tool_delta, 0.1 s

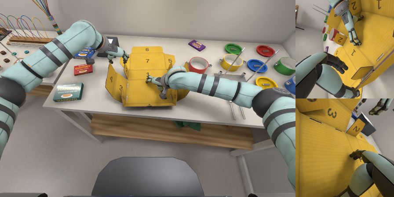R 42 553 393, -1 100 1, -65 -1 76, 81, tips 13 -29 91, 17 107 92, 3 110 90. L -140 431 478, -12 94 32, -98 -7 -16, 47, tips 13 -7 105, 18 -66 106, 3 -67 105. Base. Head 0 52. Camera 551, 0 85 53, 100 0 0

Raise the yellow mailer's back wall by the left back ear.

R499499512502500500500t500513509i500492505m501495503 L503485514498496500495t500498500i500503499m500502500 B500500500
